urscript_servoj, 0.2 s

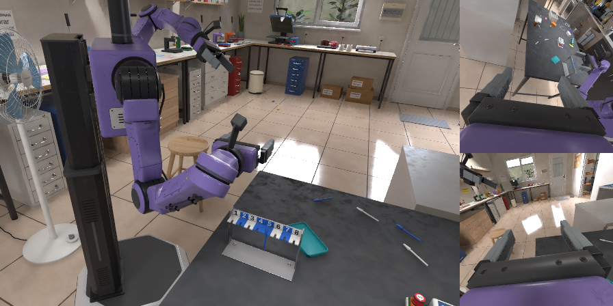R joints -1 7 -108 124 50 146 -108, 312 -418 225, 69 72 -7, 72 -69 3, 94. L joints 141 55 67 141 83 31 48, 381 -11 333, 42 -76 -50, -76 -59 27, 94. Torso joints 712. Camera 24 -1002 513, 34 83 -44, 94 -35 5
servoj([-0.0166, 0.1263, -1.8821, 2.1675, 0.8693, 2.5499, -1.8767]) # right
rq_move(0) # right
servoj([2.4575, 0.9596, 1.1624, 2.4570, 1.4402, 0.5414, 0.8386]) # left
rq_move(0) # left
set_torso([0.712])

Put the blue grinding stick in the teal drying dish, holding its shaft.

servoj([-0.0259, 0.1418, -1.8770, 2.1606, 0.8699, 2.5503, -1.8759]) # right
servoj([2.4573, 0.9591, 1.1623, 2.4569, 1.4393, 0.5413, 0.8399]) # left
